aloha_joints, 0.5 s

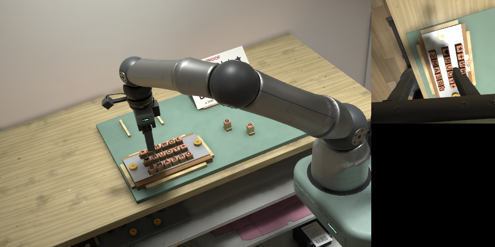R joints -9 48 -71 99 49 70 116, 456 -314 165, 0 0 -100, -17 -99 0, 70. Torso joints 514. Base. Camera 726 836 1107, -25 -75 -61, -91 40 -12
[-0.164, 0.841, -1.234, 1.720, 0.847, 1.220, 2.021, 0.64, 0.514, 0.000, 0.000, 0.000]

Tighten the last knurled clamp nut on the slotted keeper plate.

[-0.169, 0.824, -1.227, 1.735, 0.833, 1.207, 1.960, 0.64, 0.514, 0.000, 0.000, 0.000]
